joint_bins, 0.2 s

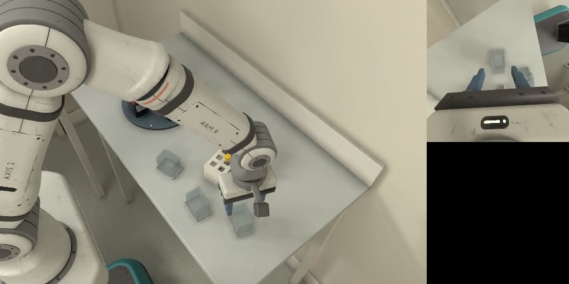R joints 19 23 117 0 39 -93, 493 -147 101, 0 0 -100, -96 27 0, 60. Torso joints 515. Base. Camera 230 -432 818, 33 52 -79, 85 -53 1

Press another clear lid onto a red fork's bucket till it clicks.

128 133 129 128 122 128 139 128 128 128 128
